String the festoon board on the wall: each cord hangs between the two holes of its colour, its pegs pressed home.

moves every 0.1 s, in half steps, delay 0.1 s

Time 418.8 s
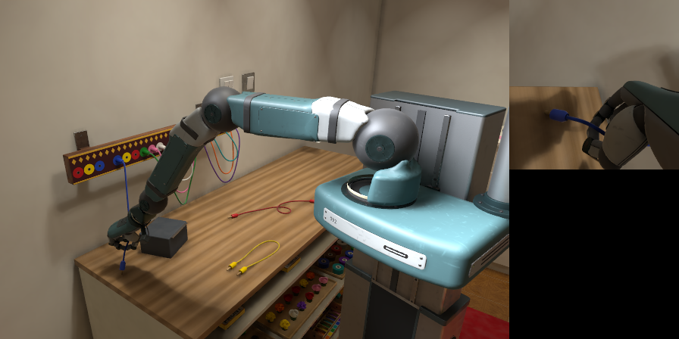C521 R402662494498595532401495509000t517541607i519551608m507545563e483545452

R503516510
R501506504
hold
hold
hold
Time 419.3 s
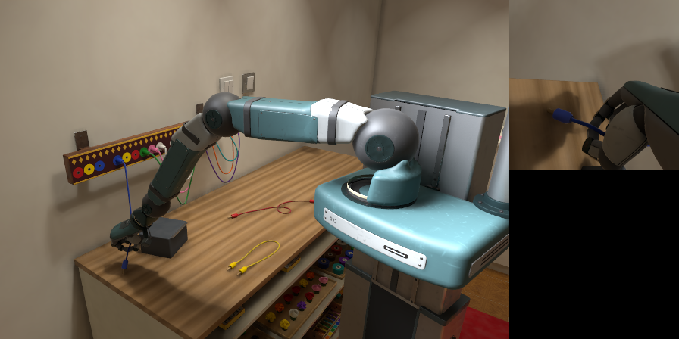C521 R402664496497595533401494510000t517541607i519551608m507545563e483548453

hold
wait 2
Rt501507495i501493495m500500501
Rt501499498i500502498m500499504
Rt500489500i497513500m500499506
Rt500486500i495518500m500498508
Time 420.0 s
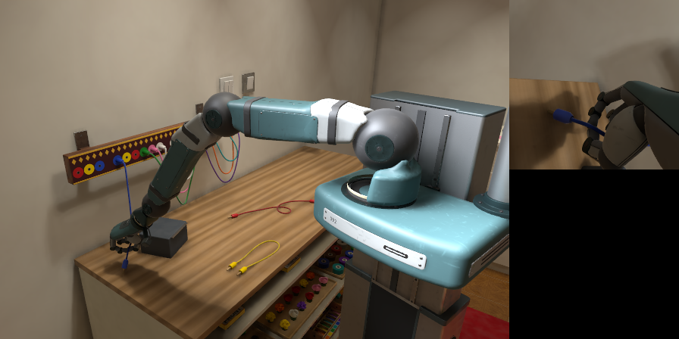C521 R402664496497595533401494510000t517540606i522552607m507544565e483548453

Rt500486502i497514501m500499508
Rt500492501
Rt500497500i499502500
hold
hold
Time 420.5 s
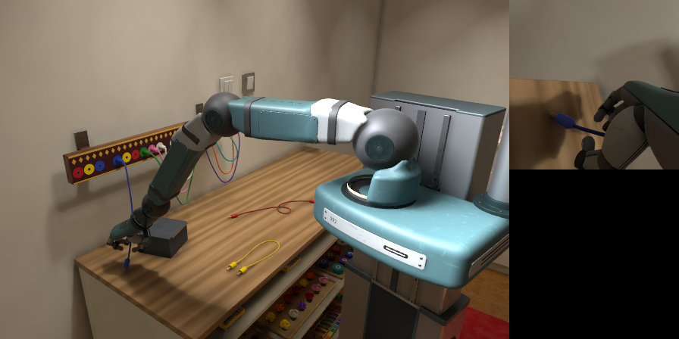C521 R402664496497595533401494510015t517526607i517568608m507543574e483548453

hold
R500502497501500502500
R503504487504498507500
R503504479507496512500
R504504476510494512500
R504504476510494512500
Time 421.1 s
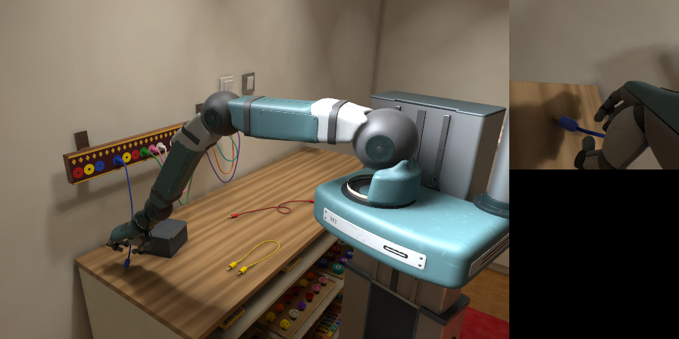C521 R402664494492593535401489509015t517526607i517568608m507543574e483547453

R505504478510494512500
R505504478509494514500
R503504479507496512500
R504504483506496508500
R501502492504498505500
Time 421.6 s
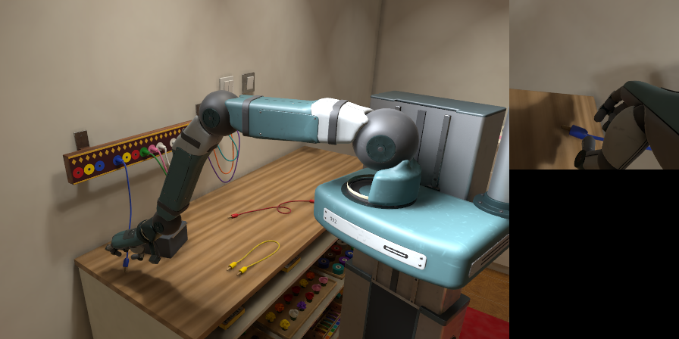C521 R403664488480588542403477502015t517526607i517568608m507543574e481547450

hold
hold
R493522504496500493500
R488542507493500485500
R488542517494502487500
